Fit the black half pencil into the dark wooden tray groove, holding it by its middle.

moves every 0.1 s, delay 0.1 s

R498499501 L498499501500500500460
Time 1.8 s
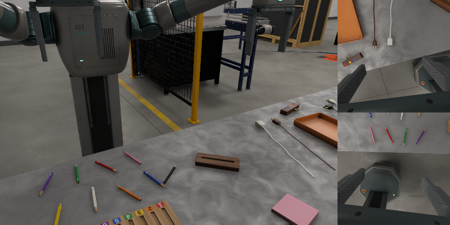C526 R440543424500600500407500463128e358493418 L585549468500600500407500463128e580496552

L493500496500500500460
L485502488499501500460
L473506476498503499460
R499500500 L462510465497505498477
L453514457495509498500e492490468
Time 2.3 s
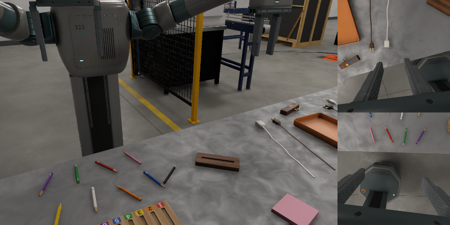C526 R440543425500600500407500463128e357493418 L580550464500600499407500464044e580495550

L449517452492512498500
L447519450490514498500
L447521450489515498500
L446523450489516498500e492501464
L447524450489516498500e491502463
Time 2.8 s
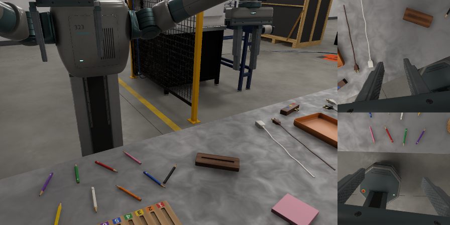C526 R441543424500600500407500463128e358493418 L561557445503599489402500480044e577493538

L446525450489516499500e490503461
L446527451489516500500e491507460
L447528451489517500500e491510460
L448530452488517500500e491514460
L448532452488517501500e490517460
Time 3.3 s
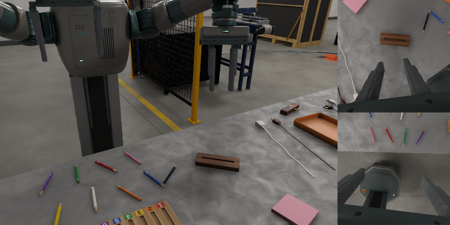C526 R440543424500600500407500463128e358492418 L540568426500597475400500502044e573494523

L449534453488517502500e490520460
L449535454488517502500e490524460
L450537455487518503500e490528461
L451540456487518503500
L453544458488518504500
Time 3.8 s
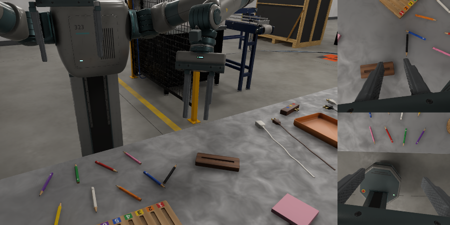C526 R440543424500600500407500463128e358492418 L520582408490592462403500525044e568501508

L459547463490515503500
L465549469492511502500e488537466
L474546478e488531471
L484539486e490525478
L492527493e494517487
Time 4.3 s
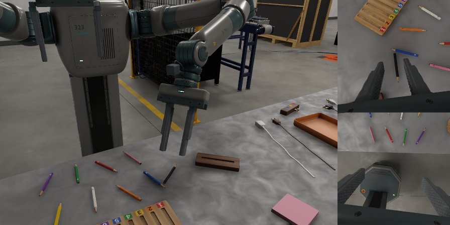C526 R440543424500600500407500463128e358492418 L506600395480587455409500541044e564514494

L497515498499500501500
L499506500
hold
hold
R499499501
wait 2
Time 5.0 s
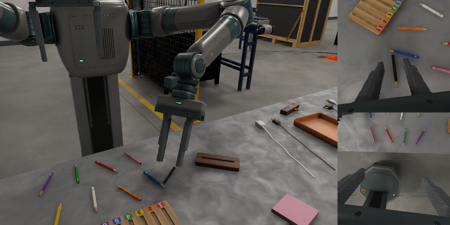C526 R440543424500600500407500463128e358493418 L504606394480587454409500541044e562518491

L499498502
hold
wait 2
L500500501500500500476
L500505501
L501512500
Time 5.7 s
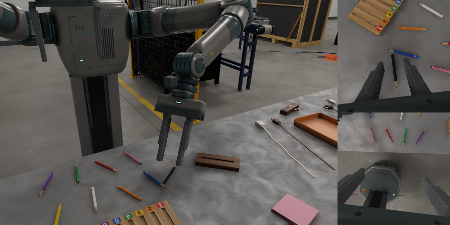C526 R440543424500600500407500463128e358493418 L504606394480587454409500541033e563518491

L501518500
L501521500
L500520501
L500515501
L499509501
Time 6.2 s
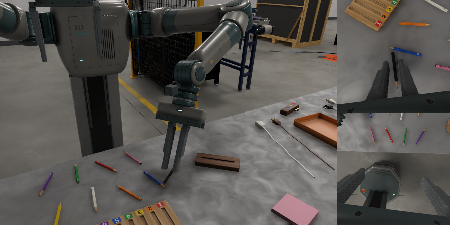C526 R440543424500600500407500463128e358493418 L505612394480587455409500541020e563522490

hold
hold
hold
hold
L499499501500500499480
hold
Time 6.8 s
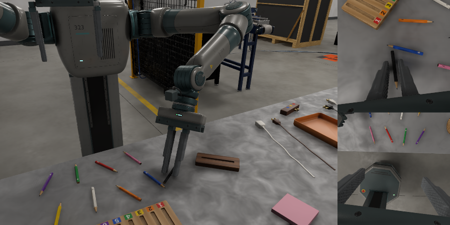C526 R440543424500600500407500463128e358493418 L505615394479587454409500541020e562524490

hold
hold
L501494502
L503485502e501492503
L508478504500504500500e506490510
